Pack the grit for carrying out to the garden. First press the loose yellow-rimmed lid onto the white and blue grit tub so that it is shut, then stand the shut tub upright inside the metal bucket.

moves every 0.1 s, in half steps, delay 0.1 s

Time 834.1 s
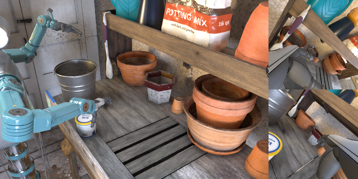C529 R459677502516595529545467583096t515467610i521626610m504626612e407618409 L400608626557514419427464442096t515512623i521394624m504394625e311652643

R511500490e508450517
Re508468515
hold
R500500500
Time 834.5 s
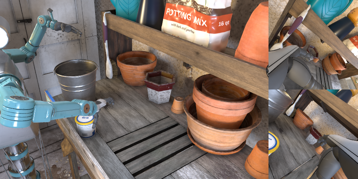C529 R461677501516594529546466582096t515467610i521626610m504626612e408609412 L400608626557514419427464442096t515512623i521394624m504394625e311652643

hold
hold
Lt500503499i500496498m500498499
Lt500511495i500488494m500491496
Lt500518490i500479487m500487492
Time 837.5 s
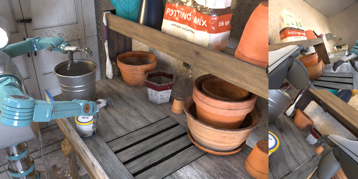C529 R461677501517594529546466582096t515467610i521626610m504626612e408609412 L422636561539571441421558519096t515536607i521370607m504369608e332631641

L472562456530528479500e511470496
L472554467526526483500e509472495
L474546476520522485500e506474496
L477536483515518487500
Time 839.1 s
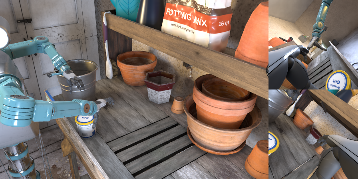C529 R461677501517594529546466582096t515467610i521626610m504626612e408608412 L420670540532588464439548564096t515532610i521374610m504372610e348630631

L536568457522490524500t500503498i500499499m500500501
L531562464524490525500t500499501i500502501
L525556470525490523500t500495503i500504502m500502501
L519544478523490522500t500493504i500505503
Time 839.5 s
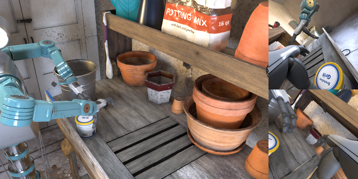C529 R461677501517594529546466582096t515467610i521626610m504626612e408608412 L427685531517597482428525565096t516530611i521376611m504374611e362631616

L514534484519490520500t500504498i500497499m500499500
L509526491515492516500m500498500e520506458
L504518495513494510500e511514472
L501508498508496506500
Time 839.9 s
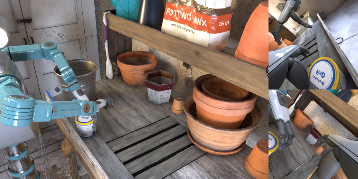C529 R461677501517594529546466582096t515467610i521626610m504626612e408608412 L430693528503600497422504562096t515530612i521375611m504374612e369630603

hold
hold
L500518500e496526503
L503536499t500497503i500503503m500503503e496548500
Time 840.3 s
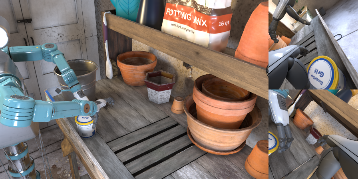C529 R461677501517594529546466582096t515467610i521626610m504626612e408609412 L429694528500600500421500561096t515533610i521374611m504373612e370631601

L502546501t500495504i500506504m500505504e495554496
L500540500i500506504m500506504e494550495
L500524500t500497502i500504503m500505503e495532497
L500510500t500498501e496514500
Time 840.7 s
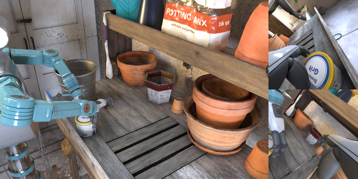C529 R461677501517594529546466582096t515467610i521626610m504626612e408608412 L430703528500600500421500561096t515529614i521379614m504378615e369642601

Li500501501
Lt500498501i500504502m500503502
Lt500497502i500506504m500504503
Lt500496502m500504503
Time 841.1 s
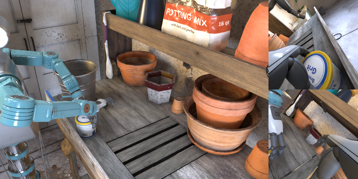C529 R461677501517594529546466582096t515467610i521626610m504626612e408609412 L430704528500600500421500561096t515526615i521382616m504381617e368644601

Lt500496502i501500500m500504503
Lt500497502i500499499m500505503
Lt500497502m500505503
Lt500497502m500505503
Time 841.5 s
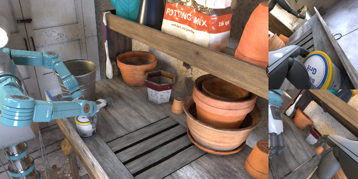C529 R461677501517594529546466582096t515467610i521626610m504626612e408609412 L430704528500600500421500561096t515522618i521384618m504387621e368644601

Lt500497502m500505503
Lt500502499m500505502
Lt500501499m500501500
Lt501490503i500505502m500502500
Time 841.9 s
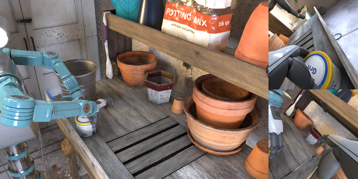C529 R461677501517594529546466582096t515467610i521626610m504626612e408609412 L430704528500600500421500561096t515521618i521383618m504392625e368644601

Lt500482506i500510504m500505501
Lt500478506i500513505m500508501
Lm500509501
hold
Lt501483504
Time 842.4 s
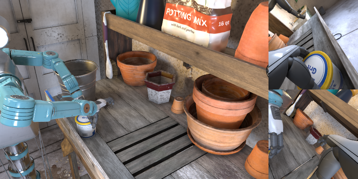C529 R461677501517594529546466582096t515467610i521626610m504626612e408609412 L430704528500600500421500561096t514515620i521387619m504392624e368643601

hold
hold
hold
R500498500 L500498500
R500488500e499484502 L500490500t499485503m501511501e494510499
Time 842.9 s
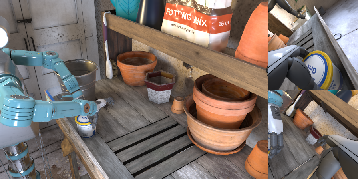C529 R461677501517594529546466582096t515467610i521626610m504626612e408609412 L430704528500600500421500561096t516514621i521386619m504392624e369643600

R500474500e499470502 L500474500e487510498
R498460499e498460499 L500458500e486498496
R498450499e497452501 L500446500e487486494
R500450500e497452501 L501446498e490480493
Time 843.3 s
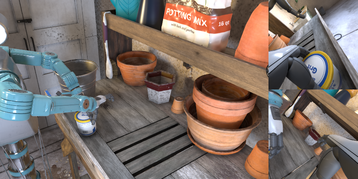C529 R461670501517594529546466582096t515467610i521626610m504626612e408603412 L430697528500600500421500561096t516514621i522386619m504392624e367644600

R500458500e498458499 L500454500e490478493
R500462500e501462498 L500458500e490476493
R500460500e501460498 L500458500t498486503i499512504m500511502e492472494
R500460500e500460500 L499458497e493472492
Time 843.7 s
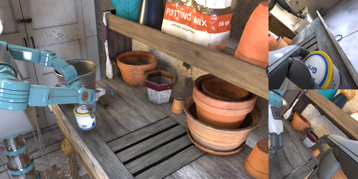C529 R461661501517594529546466582096t515467610i521626610m504626612e408593412 L430687528500600500421500561096t516514621i522386619m504392624e364640598

R500460500e500460500 L498458499e493472492
R500458500e500458500 L500454500e493470492
R500456500e500456500 L500456500e493470492
R500458500e500458500 L500458500t497486503e493472492
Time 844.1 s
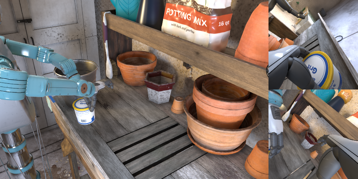C529 R461652501517594529546466582096t515467610i521626610m504626612e408585412 L430678528500600500421500561096t516514621i521387619m504392624e363634597

R500460500e500458500 L500458500e493474492
R500462500e500460500 L500458500e492478489
R500470500e503468499 L500466500e490482489
R500482500e504482497 L500480500e490492489
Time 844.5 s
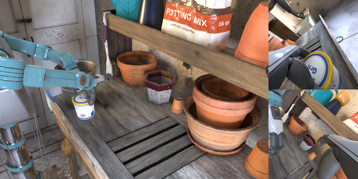C529 R461643501517594529546466582096t515467610i521626610m504626612e408576412 L430670528500600500421500561096t515515621i521387619m504392624e361628595

Re501494498 Le494502490
hold
hold
Lt498487503m501512502
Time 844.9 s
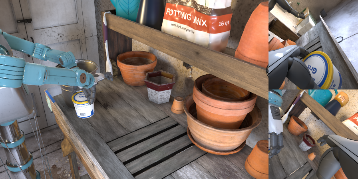C529 R461642501516594529546466582096t515467610i521626610m504626612e408573412 L430669528500600500421500561096t515515621i521387619m504392624e360628593

hold
hold
L500480500e507482508
L500458500500502500500e514460518
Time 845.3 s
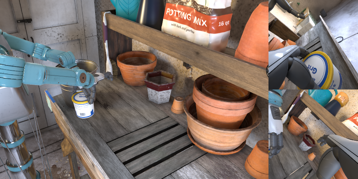C529 R461642501517594529546466582096t515467610i521626610m504626612e408573412 L430669527500600500421500561096t514515621i521387619m504392625e360628593

L500432504500508500500e522428528
L497414512500514500500e523406535
L492402525502520501500e515394543
L487400541502524501500e501396549
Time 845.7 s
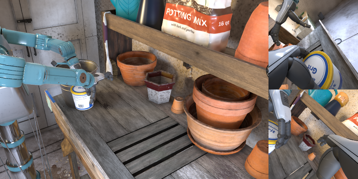C529 R461642501517594529546466582096t515467610i521626610m504626612e408573412 L429654529500600501425500567096t515515621i521387619m504392625e364614598

L483408559501526503500e487422551
L478418574501526503500e478450551
L474434587502524501500t499488503
L472448597502524501500
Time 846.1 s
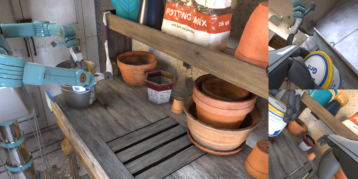C529 R461642501516594529546466582096t515467610i521626610m504626612e408573412 L425635542500600502439499579096t515515621i521387619m504392625e362598609

L471464603501522503500
L470474605501520503500
L469484607502518501500
L468490609502518501500e451500548
